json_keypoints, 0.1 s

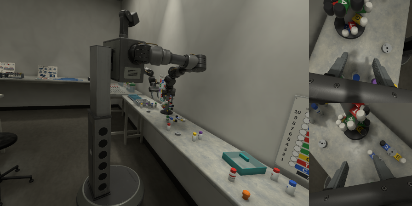R 476 -56 178, 32 35 -88, 75 -67 0, 58. L 550 240 135, -6 -54 -84, -99 11 -1, 58. Base. Camera -413 -1085 467, 57 79 -24, 82 -56 9
{"right": {"points": [438.0, -98.0, 283.8, 447.4, -29.7, 178.2, 505.3, -81.5, 178.5]}, "left": {"points": [556.8, 304.7, 236.4, 511.6, 244.6, 135.2, 588.6, 235.9, 135.7]}, "base": [0.0, 0.0, 0.000]}

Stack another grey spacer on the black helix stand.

{"right": {"points": [414.1, -154.2, 259.3, 428.0, -82.7, 156.4, 484.6, -135.9, 156.4]}, "left": {"points": [557.1, 304.3, 236.4, 511.8, 244.3, 135.2, 588.9, 235.6, 135.5]}}
